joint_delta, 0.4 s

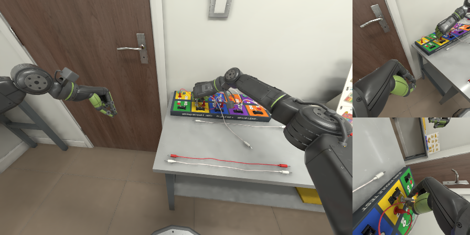R joints 87 17 -88 46 124 -51 -96, 692 -43 65, 54 14 -83, -18 98 5, 0, tips 16 37 124, 16 58 126, 7 45 64, -10 43 57, -22 41 52. L joints 100 79 -88 111 100 -57 29, 464 285 143, -6 -38 -92, -99 17 -1, 0, tips 14 -39 123, 19 -49 125, 6 -44 68, -10 -41 61, -21 -40 55. Torso joints 240. Base. Head 6 42. Camera 105 10 466, 74 7 -67, 10 -100 0

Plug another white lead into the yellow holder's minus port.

R501501497504497503506500t501507498i501492497m500500500r500501499l500500500 L500500500499500500500501t500497499i500499500m500500501r500501500l501500501 B500500500
